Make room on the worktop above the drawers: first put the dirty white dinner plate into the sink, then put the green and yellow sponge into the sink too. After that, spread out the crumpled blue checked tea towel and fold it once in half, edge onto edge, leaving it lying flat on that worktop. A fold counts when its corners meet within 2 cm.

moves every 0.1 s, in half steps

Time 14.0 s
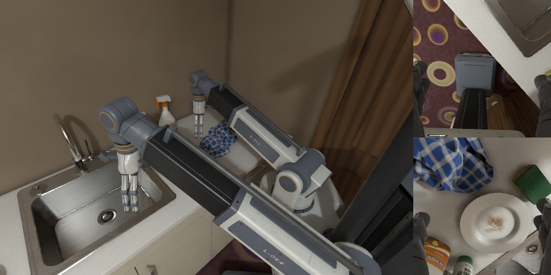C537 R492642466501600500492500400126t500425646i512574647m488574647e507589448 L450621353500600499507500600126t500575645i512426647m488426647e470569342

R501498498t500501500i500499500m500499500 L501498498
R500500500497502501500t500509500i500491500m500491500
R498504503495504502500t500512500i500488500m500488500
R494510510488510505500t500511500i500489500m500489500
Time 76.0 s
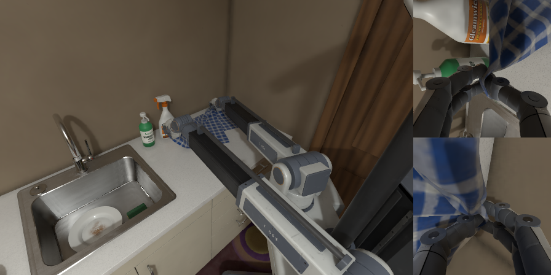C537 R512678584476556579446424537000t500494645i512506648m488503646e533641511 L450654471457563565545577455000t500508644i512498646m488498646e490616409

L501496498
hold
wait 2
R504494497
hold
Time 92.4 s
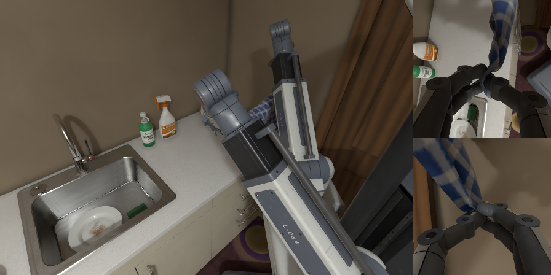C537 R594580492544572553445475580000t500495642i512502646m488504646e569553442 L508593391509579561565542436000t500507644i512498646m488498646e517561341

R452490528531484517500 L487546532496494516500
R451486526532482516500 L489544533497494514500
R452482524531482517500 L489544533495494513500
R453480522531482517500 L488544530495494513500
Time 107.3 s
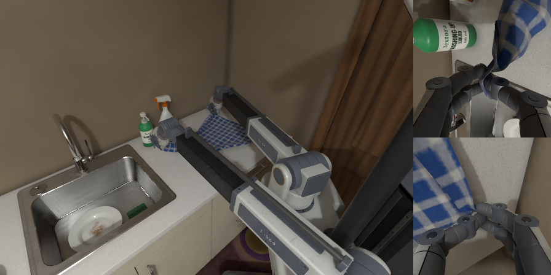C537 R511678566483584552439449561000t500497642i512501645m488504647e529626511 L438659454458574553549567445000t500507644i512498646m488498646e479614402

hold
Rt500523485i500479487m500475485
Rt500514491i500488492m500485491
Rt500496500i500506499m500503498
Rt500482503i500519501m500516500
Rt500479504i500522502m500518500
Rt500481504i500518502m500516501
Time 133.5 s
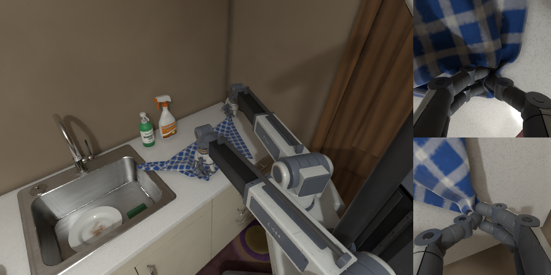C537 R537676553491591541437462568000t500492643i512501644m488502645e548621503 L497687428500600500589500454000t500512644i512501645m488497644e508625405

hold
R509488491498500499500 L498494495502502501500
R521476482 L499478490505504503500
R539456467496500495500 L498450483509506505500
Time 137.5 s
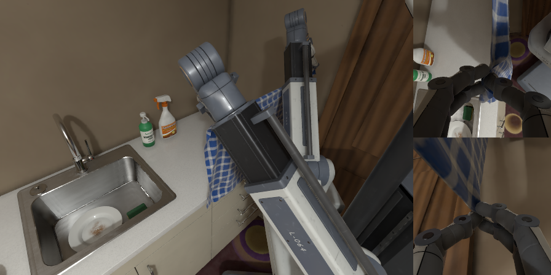C537 R612579478551583524451505587000t500492643i512500644m488502644e580546447 L508580381518579558564535432000t500511644i512501646m488498644e511548334

R501566498506486526500 L503566490490494506500
R502580497508482532500 L509580489487494507500
R502586497508480534500 L509586489484494507500
R502588501507480536500 L510588494483492509500
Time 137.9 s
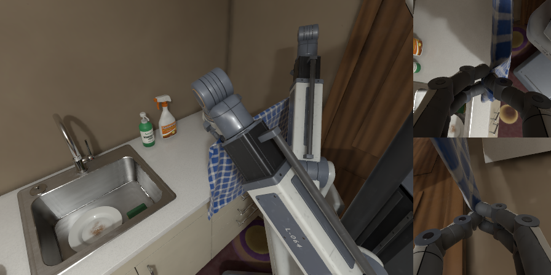C537 R612595477528590532442489581000t500492643i512500644m488502645e589556441 L510596380512585552565533432000t500511644i512501646m488498644e517558335

R503586511507480533500 L510586506484492512500
R512570541504484525500 L516570541483492514500
R520552571501488514500 L519552577483492518500
R527534595500490504500 L518532604483494523500
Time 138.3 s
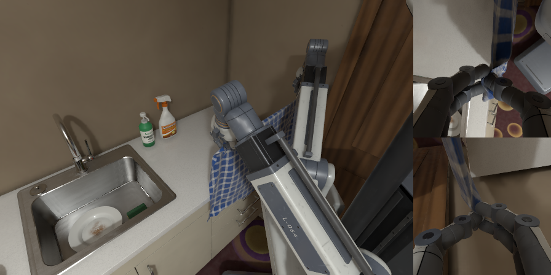C537 R614609487511593536436479574000t500492643i512500644m488502645e600566444 L514609390500591542566532432000t500511644i512501646m488498644e525568344

R525526599500492500500 L514524611485494524500
R513524596 L501524610488494521500
R493530590503496499500 L483530605492496518500
R470536579504496500500 L457538593497498514500
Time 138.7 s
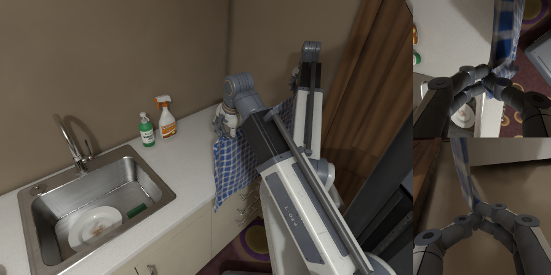C537 R616615506510593536434479572000t500492643i512500644m488502645e603569461 L513614412487593535563535431000t500511644i512501646m488498644e531569367

R449542568507498504500 L438544582500498512500
R436544558508498507500 L423548572504498509500
R430546555508498507500 L417550566505498507500
R426550555506498506500 L418552562507498508500
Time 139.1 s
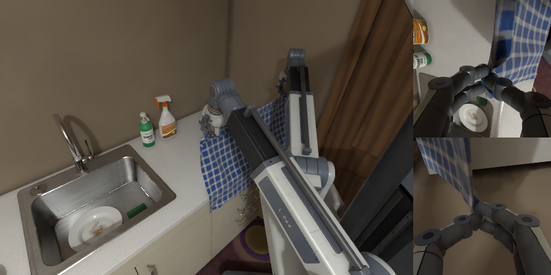C537 R603624519507591540434474570000t500492643i512500644m488502645e596577471 L499624427482591537562540432000t500511644i512501646m488498644e522576382

R424552554508498507500 L419554560509498512500
R423554553508498507500 L418558557513498514500
R421556552508498507500 L417560555515500515500
R418556553508498507500 L419560551518500517500
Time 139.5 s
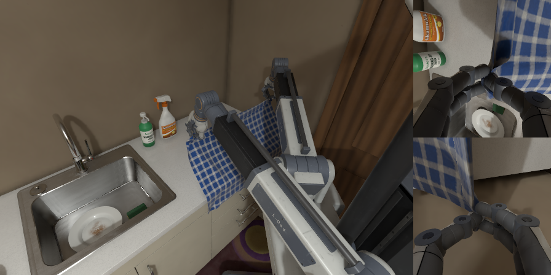C537 R590634530503590543434469568000t500492643i512500644m488502645e585587479 L485634438475587543559549436000t500511644i512501646m488498644e512588390

R418558553510498508500 L418560548520498518500
R419558551510498508500 L422562546520498518500
R420558549508498507500 L422564546519498520500
R417558550508498507500 L422564546521498521500
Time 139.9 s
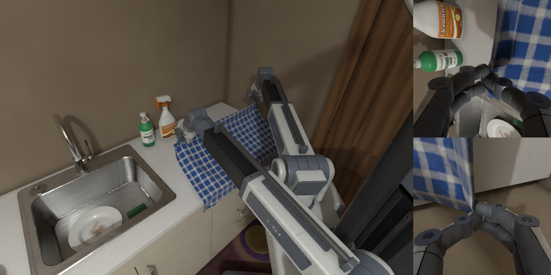C537 R572648543498587548435462566000t500492643i512500644m488502644e574598487 L467648450464576555552565445000t500511644i512501646m488498644e503602394

R417558550509498509500 L422562546521498521500
R419558551509498509500 L421562543521498521500
R420558549507498508500 L421564543521498521500
R419558551508498507500 L423564544522498519500
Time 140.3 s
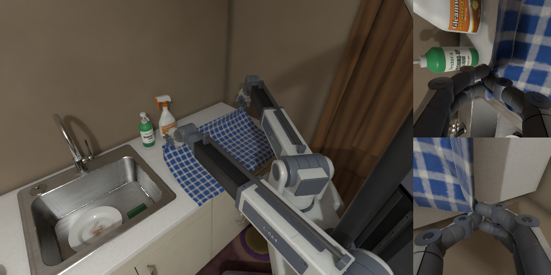C537 R555661554493585552436456563000t500492643i512500644m488502644e563609496 L452660460455562564544578456000t500511644i512501645m488498644e495619399

R420558549508500507500 L425564545520498518500
R429556545503500506500 L433564538516498516500
R440556538497498505500 L446564527511500513500
R463552525488498500500 L471558511
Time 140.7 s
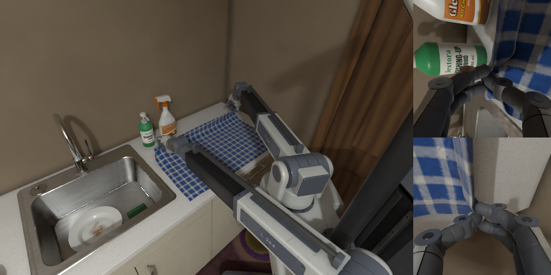C537 R542673563490585552437454562000t500492643i512500644m488502644e552620505 L440673468449551570537586464000t500511644i512501645m488498644e486636404

R482546513480500498500 L492550498500500500500
R494530506481500497500 L504538493497500498500
R499518502486500497500 L505524491497500498500
R501508498492500498500 L503514495
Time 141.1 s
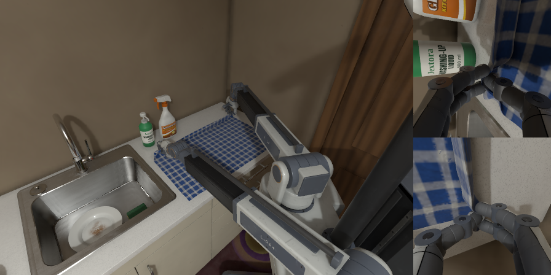C537 R540679565492590543436462567000t500492643i512500644m488502645e549624513 L440679467450552569538585463000t500511644i512501645m488498644e485642405

hold
L502502497
hold
hold
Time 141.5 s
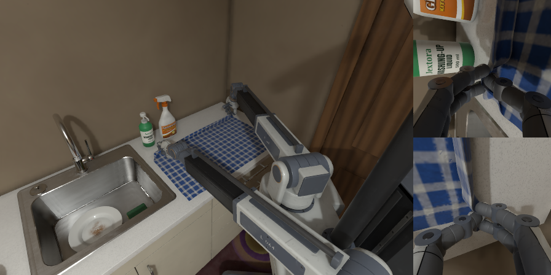C537 R540680565492591542436463568000t500492643i512500644m488502645e549624514 L440680467450553569538585463000t500511644i512501645m488498644e485643404

R504492497i500482489 L499496497t500472483m500518490
R501486498t500518490i500491494m500489494 L499490497t500481489i500512492m500509494
R501476498t500499498i500508500m500507500 L498482499t500499498i500492499m500492501
R500468500t500486502i500521502m500519502 L500474500t500512501i500478501m500480503
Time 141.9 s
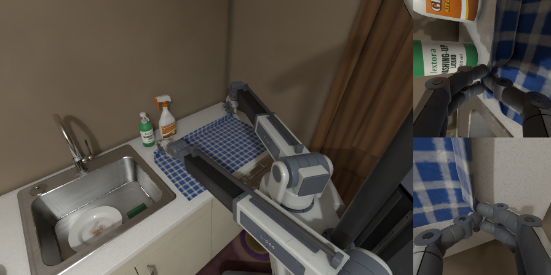C537 R540677565492591542436463568000t500491643i512504644m488505644e548622514 L439677467450553569538585463000t500511643i512497645m488494644e484641405

R500462500t500483502i500523503m500521502 L500468500t500515502i500476501m500479503
R498460499t500492503i500511503m500510502 L500464500t500507503i500487502m500490503
R500452496t500492501i500509501m500509501 L501454498t500507501i500489501m500491501
R503442495t500494500i500506500m500506500 L502446497498500499500t500505500
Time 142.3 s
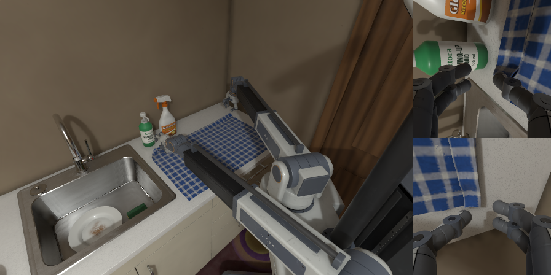C537 R540669565492591542436463568028t500477646i512522647m488522647e548616515 L439669467450553569538585463029t500523646i512477647m488477647e484635405

R508434490 L507438492
R514438483497500501500 L512438482495500497500
R538456457492500498500 L528456458485500490500
R563480432488500498500 L542478432476500482500
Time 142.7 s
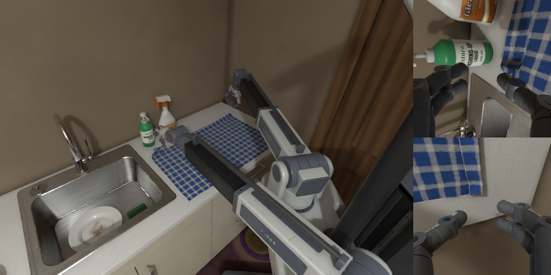C537 R543659561492592540436465568036t500473645i512526647m488526646e551606512 L442660464452558566541581458036t500527645i512474647m488474647e486623402

R576500416486500497500 L551498416470502479500
R577508415483502497500 L552506415470502476500
R577512415481502497500 L552514415468500475500
R579514416481500497500 L551514416468500475500
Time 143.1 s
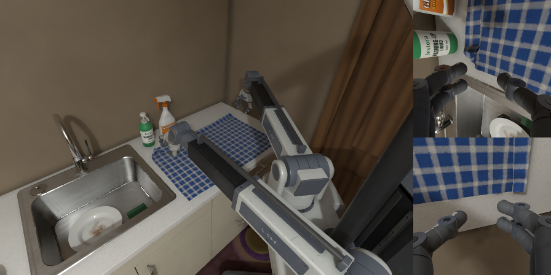C537 R560662542495596528436475573036t500473645i512526647m488526646e563606501 L453662444464579550553561441036t500527645i512474647m488474647e490615394

R577514415484500496500 L552514415467500477500
R577514415484500496500 L552514415467502477500
R577514415482502495500 L552514415468502475500
R579514416481502497500 L551516416468500475500
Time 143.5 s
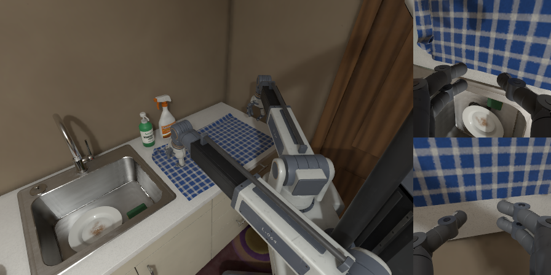C537 R575665524497599517436485575036t500473645i512526647m488526646e575608490 L464665426478593531560538429036t500527645i512474647m488474647e492610388

R577514415481502497500 L549516415468500475500
R577514415484500496500 L549516415467500477500
R575514418484500496500 L547514419467502477500
R570512424484500496500 L543514426470502479500
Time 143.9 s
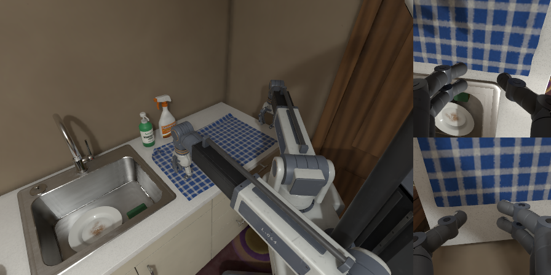C537 R590668507499600505436495577036t500473645i512526647m488526646e586610480 L474668409493599510563512423036t500527645i512474647m488474647e494609384

R553508442488502498500 L535510442477500483500
R533504461492500498500 L524508461484500487500
R518502480 L511502481
R507500492498500499500 L504500493
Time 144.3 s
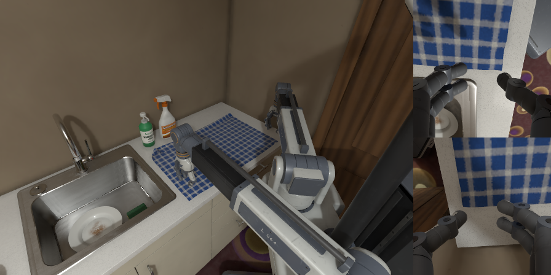C537 R596670500500600501436499577036t500473645i512526647m488526646e592611475 L478670402500600500564500423036t500527645i512474647m488474647e493610382

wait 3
R499496497 L499498497
hold
R497496496 L499500497
hold
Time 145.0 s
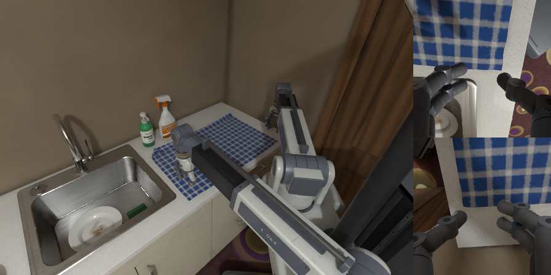C537 R596670500500600500436500577036t500473645i512526647m488526646e592611475 L478670402500600500564500423036t500527645i512474647m488474647e493611382

hold
hold
R499504497 L501504498
R498514499 L501516498
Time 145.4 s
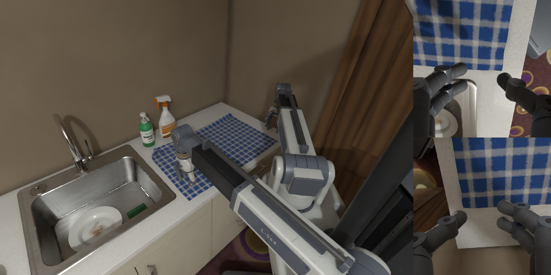C537 R596671499500600500436500577036t500473645i512526647m488526646e592612475 L478671402500600500564500423036t500527645i512474647m488474647e493611382

R498530499500502500500 L501534498500498500500
R497544501500504500500 L501546498
R497554498500504500500 L503554499
R496552500500504500500 L503556499
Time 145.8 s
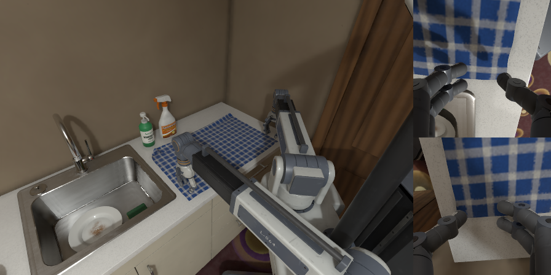C537 R595679500500600500438500578036t500473645i512526647m488526646e591619475 L478680402500600500564500423036t500527645i512474647m488474647e494618382

R498542499 L503546499500498500500
R499528497 L501530498
R501516498 L501516498
R501508498 L499510497
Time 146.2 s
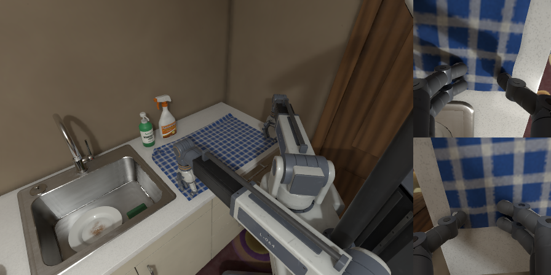C537 R595686500500600500439500579036t500473645i512526646m488526646e591624475 L478687403500600500565500424036t500527645i512474647m488474647e494624383

R501504498
hold
Rt500500501
Rt500501500i500498500m500499500
Rt500507499i500494499m500494499 Lt500497501i500505500m500504500
Rt500518494i500486496m500486496 Lt500496500m500505500
Rt500528488i500477492m500478492 Lt500495500i500505500m500505500
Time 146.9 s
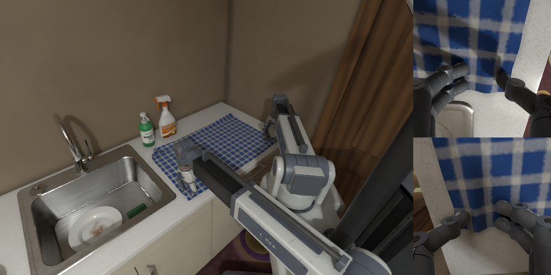C537 R595686500500600500439500579023t500480643i512521645m488520645e591625475 L479687403500600500565500424032t500525645i512477647m488477647e494625383

Rt500528486i500476491m500477491 Lt500495500i500505500m500505500
Rt500519491i500482494m500482494 Lt500496500i500505500m500505500
Rt500513495i500486496m500487496 Lt500496500i500505500
Ri500486495m500487496 Lt500496500i500505500m500504500
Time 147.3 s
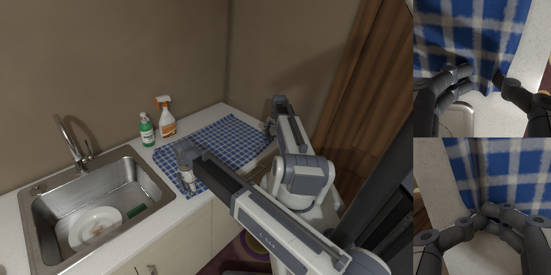C537 R595687500500600500439500579000t500497638i512507642m488507642e591625475 L478687403500600500565500424021t500520645i512482647m488482646e494625383

Rt500515492i500484493m500485494 Lt500496500i500505500m500504500
Rt500516491i500483492m500484493 Li500505500m500504500
Lt500497501i500505500m500504501
Rt500517491i500482492m500484493 Lt500497501i500505500m500504501
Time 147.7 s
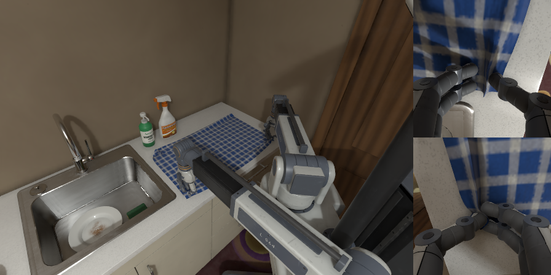C537 R595687500500600500439500579000t500497639i512507643m488506643e591625475 L478687403500600500565500424012t500516645i512487646m488486646e494625383

Rt500517490m500483492 Lt500497500i500505500m500504500
Rt500518490 Lt500496500i500505500m500505500
Rt500518489i500481490m500482491 Lt500496500i500505500m500505500
Rt500519489 Li500505500
